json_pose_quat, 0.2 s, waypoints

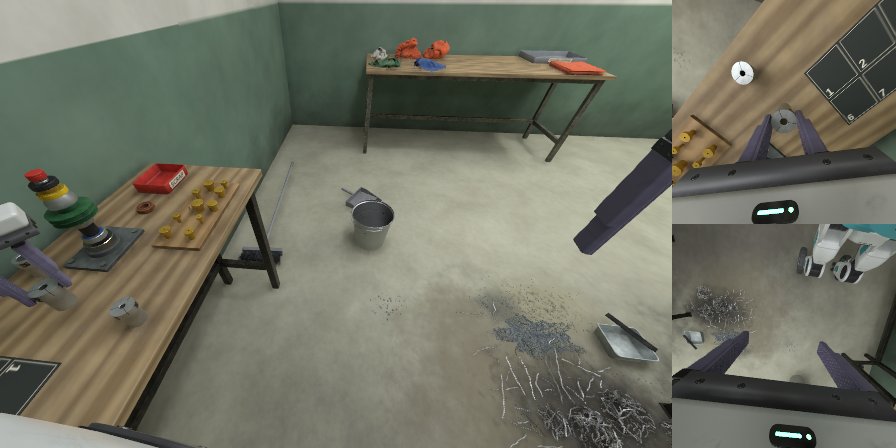R 399 -299 326, 0 0 -100, 0 100 0, 128. L 285 612 119, 0 0 -100, -87 49 0, 43. Base. Camera 151 17 540, 70 15 -70, 21 -98 0
{"right": {"position": [0.399, -0.299, 0.326], "rotation": [0.000, 0.000, 1.000, 0.001], "gripper": 0.128}, "left": {"position": [0.285, 0.612, 0.119], "rotation": [0.001, 0.507, -0.862, 0.000], "gripper": 0.043}, "base": [0.000, 0.000, 0.000]}

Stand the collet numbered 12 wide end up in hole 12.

{"right": {"position": [0.399, -0.300, 0.326]}, "left": {"position": [0.247, 0.627, 0.139], "rotation": [0.002, 0.507, -0.862, 0.000], "gripper": 0.033}}
